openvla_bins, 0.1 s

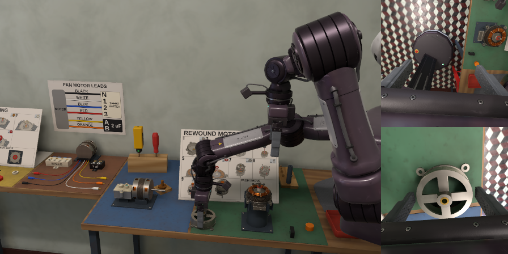R 48 336 1330, -1 94 35, -20 34 -92, 105. L 233 46 976, 0 94 34, 19 -34 92, 110. Base. Camera 1606, 0 -94 -35

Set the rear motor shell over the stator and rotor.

128 128 128 128 128 128 244 128 128 128 128 128 128 255 128 128 128
